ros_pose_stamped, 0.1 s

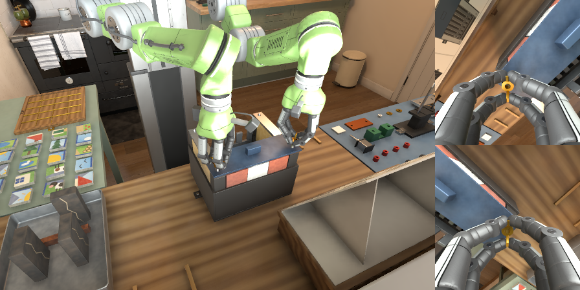R 571 -22 219, 0 0 -100, 69 -72 0, 0, tips 18 -5 145, 18 8 146, -18 6 146, -18 -7 146. L 573 198 218, 0 -1 -100, -80 -61 1, 0, tips 18 6 146, 18 -7 146, -18 -5 146, -18 8 146. Base. Camera 979 -189 631, -71 29 -64, 39 92 -1
right_pose: {position: {x: 0.5707, y: -0.0220, z: 0.2189}, orientation: {x: -0.928, y: -0.373, z: -0.002, w: 0.000}}
right_gripper: {position: 0.0000}
right_thumb: {thumb_x: 0.0182, thumb_y: -0.0053, thumb_z: 0.1455}
right_index: {index_x: 0.0184, index_y: 0.0078, index_z: 0.1458}
right_middle: {middle_x: -0.0184, middle_y: 0.0056, middle_z: 0.1461}
right_ring: {ring_x: -0.0184, ring_y: -0.0074, ring_z: 0.1456}
left_pose: {position: {x: 0.5725, y: 0.1983, z: 0.2183}, orientation: {x: 0.896, y: -0.444, z: -0.001, w: 0.003}}
left_gripper: {position: 0.0000}
left_thumb: {thumb_x: 0.0184, thumb_y: 0.0058, thumb_z: 0.1456}
left_index: {index_x: 0.0184, index_y: -0.0071, index_z: 0.1461}
left_middle: {middle_x: -0.0184, middle_y: -0.0055, middle_z: 0.1462}
left_ring: {ring_x: -0.0184, ring_y: 0.0075, ring_z: 0.1458}
base: {forward: 0.0000, left: 0.0000, turn_left: 0.000}

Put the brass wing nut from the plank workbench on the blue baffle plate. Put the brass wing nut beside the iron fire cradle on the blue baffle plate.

right_pose: {position: {x: 0.5698, y: -0.0227, z: 0.2142}, orientation: {x: -0.928, y: -0.373, z: -0.002, w: 0.001}}
right_thumb: {thumb_x: 0.0186, thumb_y: 0.0224, thumb_z: 0.1266}
right_index: {index_x: 0.0184, index_y: -0.0318, index_z: 0.1155}
right_middle: {middle_x: -0.0184, middle_y: -0.0348, middle_z: 0.1138}
right_ring: {ring_x: -0.0184, ring_y: 0.0325, ring_z: 0.1153}
left_pose: {position: {x: 0.5723, y: 0.1985, z: 0.2146}, orientation: {x: 0.896, y: -0.444, z: 0.000, w: 0.003}}
left_thumb: {thumb_x: 0.0183, thumb_y: -0.0222, thumb_z: 0.1268}
left_index: {index_x: 0.0184, index_y: 0.0328, index_z: 0.1152}
left_middle: {middle_x: -0.0184, middle_y: 0.0351, middle_z: 0.1132}
left_ring: {ring_x: -0.0184, ring_y: -0.0329, ring_z: 0.1154}
